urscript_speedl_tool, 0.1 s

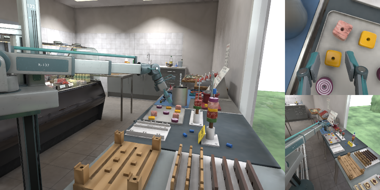R 184 281 1241, 50 87 4, 8 0 -100, 44. Base. Camera 1167, 1 20 98, 100 -3 0

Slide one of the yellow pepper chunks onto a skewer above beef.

speedl(in_tool([-0.020, -0.006, 0.033, -0.27, 0.00, 0.48]), a=5)
rq_move(139)
set_base([0.000, 0.000, 0.00])
